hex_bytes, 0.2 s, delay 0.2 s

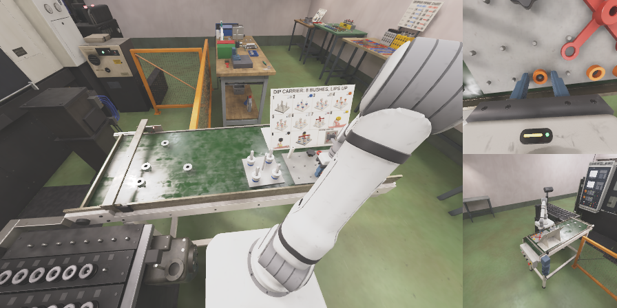R 410 574 396, -1 100 -1, 100 1 6, 42. Base. Head -6 48. Camera 597, 0 74 67, 100 0 0

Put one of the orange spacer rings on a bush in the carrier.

7FB7FD7F780F801801FB0800800800800800
